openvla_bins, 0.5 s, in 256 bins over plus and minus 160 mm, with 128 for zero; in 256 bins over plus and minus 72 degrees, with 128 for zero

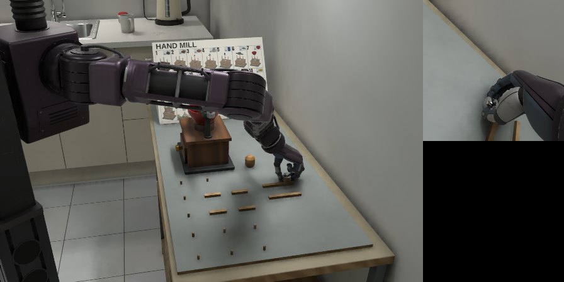R 215 99 1180, 0 89 46, 98 -9 17, 21, tips 13 21 104, 20 54 105, 5 56 105, -8 34 52, -18 33 47. Base. Camera 656, 0 -89 -46

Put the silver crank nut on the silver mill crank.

128 115 121 128 128 128 18 127 129 128 128 128 128 128 127 127 128 128 126 128 129 126 128 128 128
